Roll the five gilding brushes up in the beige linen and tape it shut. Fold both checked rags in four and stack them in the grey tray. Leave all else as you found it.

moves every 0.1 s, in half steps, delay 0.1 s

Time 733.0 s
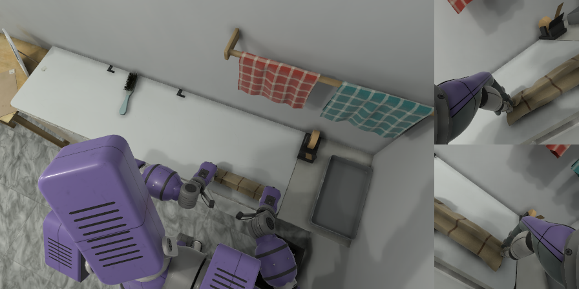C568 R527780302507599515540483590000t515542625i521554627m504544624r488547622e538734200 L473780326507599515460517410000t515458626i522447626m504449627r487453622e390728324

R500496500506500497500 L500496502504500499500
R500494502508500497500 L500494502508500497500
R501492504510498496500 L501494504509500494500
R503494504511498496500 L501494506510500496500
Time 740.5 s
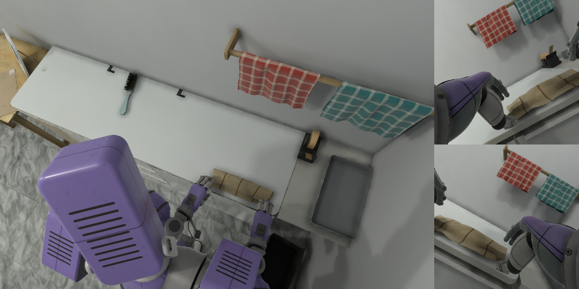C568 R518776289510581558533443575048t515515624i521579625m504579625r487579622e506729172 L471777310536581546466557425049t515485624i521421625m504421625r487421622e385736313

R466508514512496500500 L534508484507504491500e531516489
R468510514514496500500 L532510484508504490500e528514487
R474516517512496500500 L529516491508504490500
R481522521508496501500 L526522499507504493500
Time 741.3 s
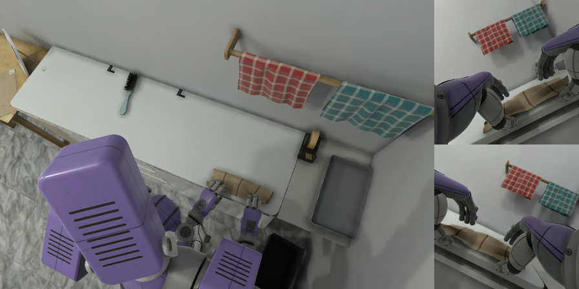C568 R509782296506572569530433568050t515514624i521579625m504579625r487580622e472738183 L482782308547572551470567432050t515485624i521421625m504420625r487420622e394741310

hold
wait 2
R502500502 L500500502
R503500504 L501500504
R503502508 L503500508
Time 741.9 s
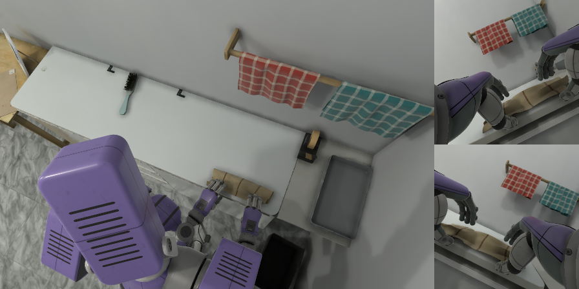C568 R509782296506573569530433568050t515514624i521579625m504579625r487580622e473739183 L482782308547572550470567432050t515485624i521421625m504420625r487420622e394741310

R504502510 L504500510
R504500510 L504500510
R504500510 L504500510
R506500511 L506500509
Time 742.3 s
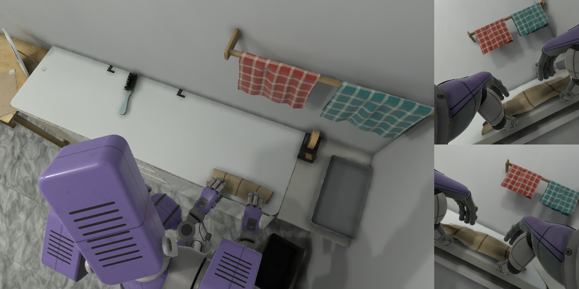C568 R510782298506572569530433568050t515514624i521579625m504579625r487580622e474740184 L483782310547572550470567432050t515485624i521421625m504420625r487420622e394740311

R506500511 L506500511
R504502510 L506500511
R504502510500502500500 L504500510
R504500510 L504500510
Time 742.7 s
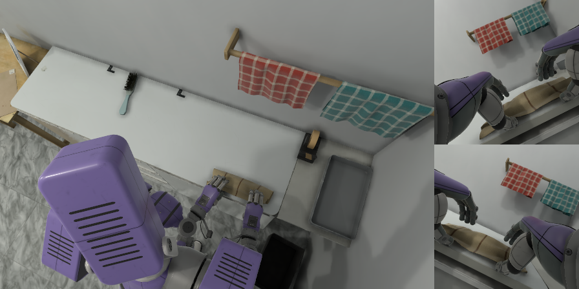C568 R511783301506573569530433568050t515514624i521579625m504579625r487580622e477742186 L484782313547572550470567432050t515485624i521421625m504420625r487420622e395740312

R504500510 L504500510e506496509
R506500511 L504500510
R506500511 L506500509
R504500510 L504500511
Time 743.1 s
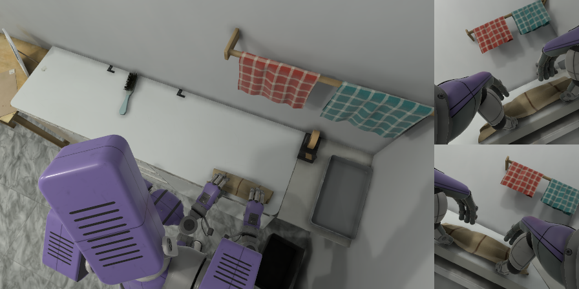C568 R512783303507572569531433568050t515514624i521579625m504579625r487580622e481743187 L485782315547572550470567432050t515485624i521421625m504420625r487420622e396739313

R504500510 L504500510
R504498510 L504500510
R504500510 L506500511
R506500511 L506500511
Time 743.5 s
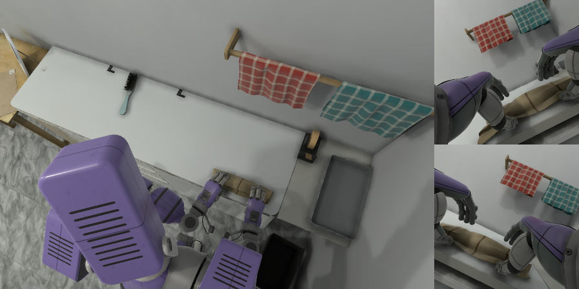C568 R513782305507572569531433568050t515514624i521579625m504579625r487580622e483744187 L486782317547572550470567432050t515485624i521421625m504420625r487420622e396739314

R506500511 L504500510
R504500510 L504498510
R504498510 L504498511
R504496510 L504498511
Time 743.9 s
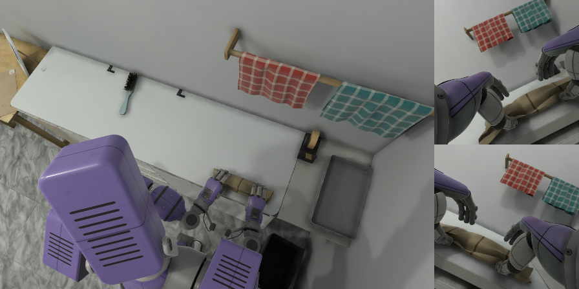C568 R514782307507572569531433568050t515514624i521579625m504579625r487580622e486745188 L487782319547572550470567432050t515485624i521421625m504420625r487420622e396738314

R506496509 L504496510
R506494509 L503494508
R503494508 L503494508
R503494508 L504494510
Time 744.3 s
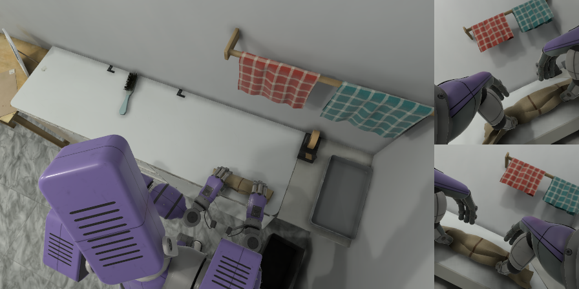C568 R515781309507572569531433568050t515514624i521579625m504579625r487580622e493745189 L488781321547572550470567432050t515485624i521421625m504420625r487420622e396737315

R503494508 L503494508
R503494508 L503494506
L503496504e505494507
R500498502
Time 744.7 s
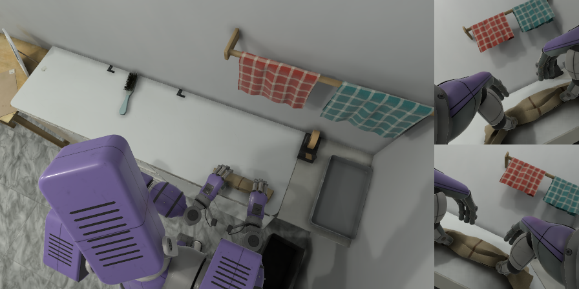C568 R516780311507572569531433568050t515514624i521579625m504579625r487580622e496745190 L488780323547572550470567432050t515485624i521421625m504420625r487420622e396736317

L500498502
L500500500
hold
hold
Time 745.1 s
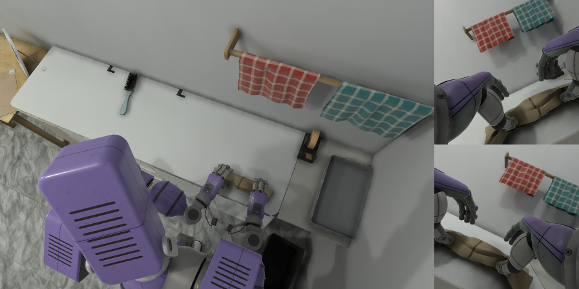C568 R515780311507572569531433568050t515514624i521579625m504579625r487580622e497745190 L488780323547572550470567432050t515485624i521421625m504420625r487420622e397736317

hold
R500498500498500502500t500498500i500502500m500502500r500502500 L500500500496500501500t500502500i500498500m500498500r500498500
R500498500492498503500e573488498 L500500500492500503500
R500502502487498506500m500502500r500502500 L502502502487500506500
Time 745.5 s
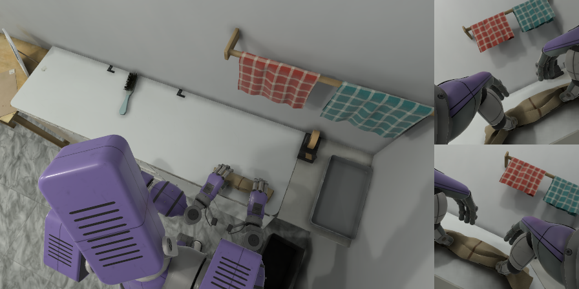C568 R515780311506573568531434568051t515514624i521579625m504579625r487580622e498745189 L488780323547573550470566431051t515486624i521420625m504420625r487420622e396736317

R502506502483500507500 L502506502483500507500
R500506502483500507500e586478518 L500506502483500507500
R500506500481500509500 L501504504483500507500
R502506502481500509500 L501506504481500509500
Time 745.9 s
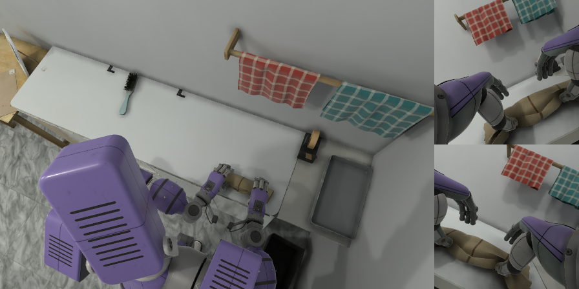C568 R515781311502580560534443575054t515512624i521581625m504581625r487582622e519741192 L489781323543580541467556424054t515487624i521419625m504419625r487418622e396735318

R501508504483498507500 L503508504481500509500
R501508506483498507500 L503508506483500507500
R503508506481500507500 L501508506483500507500e502486514
R503508506481500507500 L501508506481500509500
